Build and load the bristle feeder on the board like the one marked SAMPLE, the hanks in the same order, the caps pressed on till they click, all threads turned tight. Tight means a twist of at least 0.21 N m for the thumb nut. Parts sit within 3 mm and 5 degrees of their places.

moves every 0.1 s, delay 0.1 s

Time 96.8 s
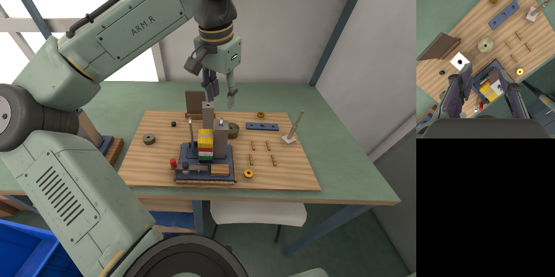C546 R509565347514598511564500423051e432546300 E483547

R490515521500534500500e500508504
R486512520501531500500e499505501
R484507518501527500500e499506502
R485504514501520501500e499502500
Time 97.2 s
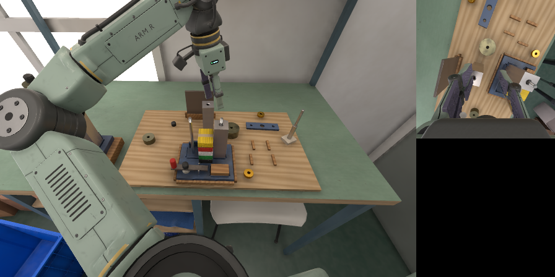C546 R505571356518598503522499402051e432549301 E483547

R488503510501514501500e499494496
R493500505501507500500e499493495
hold
hold
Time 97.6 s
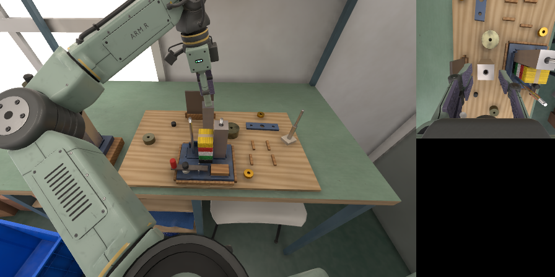C546 R500572360518598501504500400051e432548300 E483547

hold
R500507499
R500515499
R499519500500501500500
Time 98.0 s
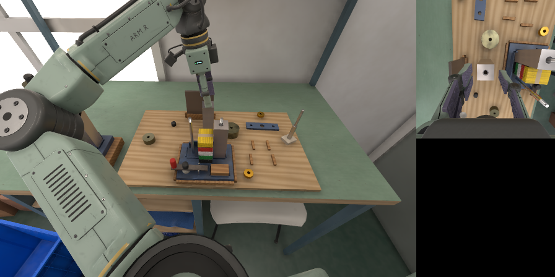C546 R500575360518598501505500400051e431550300 E483547

R499518501
R500514500
R500510500e497503498
R500505500
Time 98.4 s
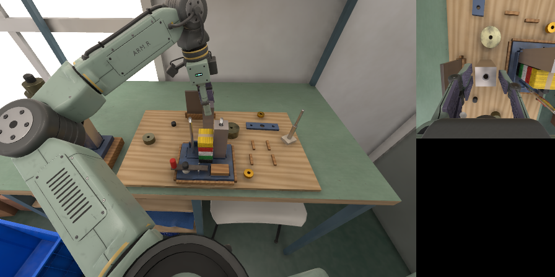C546 R500581360518598501504500400051e429553300 E483547

hold
hold
R500500500500500500460
R500500500500500500460
R500500500500500500460
